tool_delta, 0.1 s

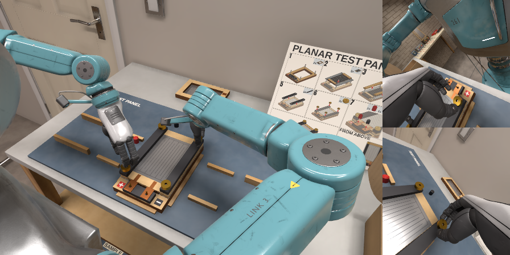R 23 546 564, 0 100 0, 11 0 99, 21, tips 15 28 125, 24 64 126, 7 64 125. L -172 509 458, 0 100 0, -65 0 76, 34, tips 16 -22 124, 24 -72 126, 6 -71 125. Base. Camera 614, 0 67 74, 100 0 0

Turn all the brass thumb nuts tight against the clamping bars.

R500500500500500523492t501508498i499497499m500496499 L500500500500500500501t500500500m500500501
